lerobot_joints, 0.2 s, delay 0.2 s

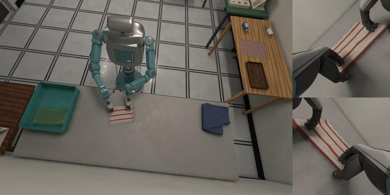R joints 62 9 -54 58 36 -56 16, 653 -66 819, 0 0 -100, 92 39 0, 37, tips 16 21 124, 21 72 126, 4 73 125. L joints 56 16 -58 80 14 -78 62, 601 104 818, 0 0 -100, -98 -18 0, 36, tips 15 -21 124, 21 -72 126, 4 -72 125. Torso joints 291. Base. Camera 1072 254 2195, -39 2 -92, -10 99 6
{"right_j1.pos": 61.9, "right_j2.pos": 9.5, "right_j3.pos": -53.7, "right_j4.pos": 57.8, "right_j5.pos": 35.6, "right_j6.pos": -55.6, "right_j7.pos": 15.9, "right_grip.pos": 38, "right_thumb_x.pos": 15.6, "right_thumb_y.pos": 20.9, "right_thumb_z.pos": 124.5, "right_index_x.pos": 21.1, "right_index_y.pos": 72.4, "right_index_z.pos": 125.6, "right_middle_x.pos": 4.3, "right_middle_y.pos": 72.6, "right_middle_z.pos": 125.2, "left_j1.pos": 55.5, "left_j2.pos": 15.5, "left_j3.pos": -58.0, "left_j4.pos": 79.7, "left_j5.pos": 14.4, "left_j6.pos": -78.3, "left_j7.pos": 61.6, "left_grip.pos": 38, "left_thumb_x.pos": 15.3, "left_thumb_y.pos": -21.1, "left_thumb_z.pos": 124.4, "left_index_x.pos": 21.3, "left_index_y.pos": -72.0, "left_index_z.pos": 125.6, "left_middle_x.pos": 3.9, "left_middle_y.pos": -72.2, "left_middle_z.pos": 125.3, "t1.pos": 290.8, "forward.pos": 0.0, "left.pos": 0.0, "turn_left.pos": 0.0}

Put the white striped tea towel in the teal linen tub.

{"right_j1.pos": 61.8, "right_j2.pos": 9.2, "right_j3.pos": -53.8, "right_j4.pos": 57.0, "right_j5.pos": 35.6, "right_j6.pos": -55.0, "right_j7.pos": 15.6, "right_grip.pos": 38, "right_thumb_x.pos": 15.4, "right_thumb_y.pos": 21.0, "right_thumb_z.pos": 124.5, "right_index_x.pos": 21.1, "right_index_y.pos": 72.5, "right_index_z.pos": 125.6, "right_middle_x.pos": 3.3, "right_middle_y.pos": 73.2, "right_middle_z.pos": 125.9, "left_j1.pos": 55.3, "left_j2.pos": 15.4, "left_j3.pos": -58.0, "left_j4.pos": 79.4, "left_j5.pos": 14.2, "left_j6.pos": -78.0, "left_j7.pos": 61.6, "left_grip.pos": 37, "left_thumb_x.pos": 15.6, "left_thumb_y.pos": -20.7, "left_thumb_z.pos": 124.4, "left_index_x.pos": 20.3, "left_index_y.pos": -73.0, "left_index_z.pos": 124.6, "left_middle_x.pos": 4.9, "left_middle_y.pos": -72.1, "left_middle_z.pos": 125.3, "t1.pos": 290.6, "forward.pos": 0.1, "left.pos": 0.0, "turn_left.pos": 0.0}
